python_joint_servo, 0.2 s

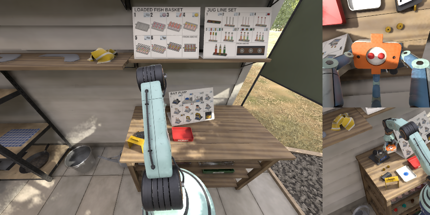R joints 89 42 76 11 62 -59, 3 -602 167, 1 0 -100, 82 -57 1, 78, tips 0 -57 146, 46 29 147, -26 15 144. Torso joints 256. Base. Head -90 38. Camera -26 123 718, 0 -79 -61, -100 0 0
arm.servo_j([1.550, 0.734, 1.332, 0.188, 1.077, -1.032])
arm.gripper.move(0.078)
arm.move_thumb(0.000, -0.057, 0.146)
arm.move_index(0.046, 0.029, 0.147)
arm.move_middle(-0.026, 0.015, 0.144)
torso.move(0.256)
base.move(0.000, 0.000, 0.000)
head.move(-1.567, 0.655)

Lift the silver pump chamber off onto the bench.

arm.servo_j([1.588, 0.680, 1.471, 0.190, 1.007, -0.954])
arm.gripper.move(0.063)
arm.move_thumb(-0.001, -0.041, 0.145)
arm.move_index(0.032, 0.008, 0.143)
arm.move_middle(-0.026, 0.015, 0.143)
